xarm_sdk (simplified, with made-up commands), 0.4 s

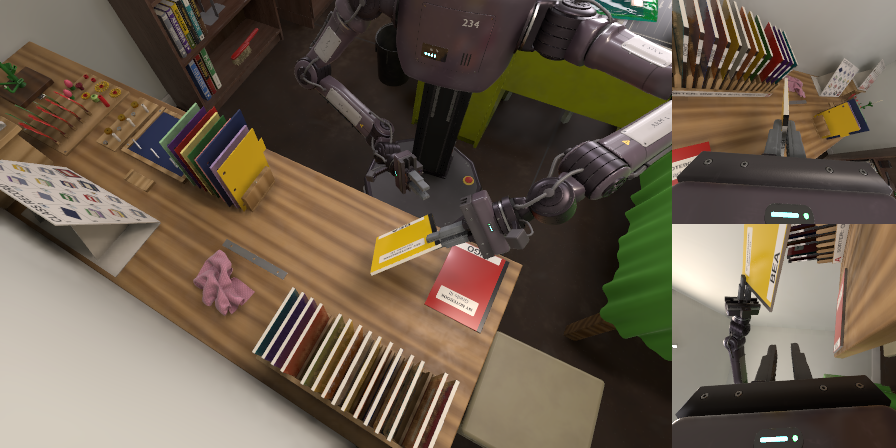R 404 53 91, 63 70 34, 26 22 -94, 20. L 616 116 275, 43 -74 -51, -47 -67 58, 6. Base. Camera 929 99 950, -37 -23 -90, -40 92 -8
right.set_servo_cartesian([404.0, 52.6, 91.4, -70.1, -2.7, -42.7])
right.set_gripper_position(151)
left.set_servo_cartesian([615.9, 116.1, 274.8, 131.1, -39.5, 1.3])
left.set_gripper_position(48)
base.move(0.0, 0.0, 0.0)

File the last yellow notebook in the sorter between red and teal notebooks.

right.set_servo_cartesian([402.8, 127.5, 48.9, -80.1, -0.7, -47.1])
left.set_servo_cartesian([634.0, 145.8, 277.5, 140.0, -50.9, 5.4])
left.set_gripper_position(3)
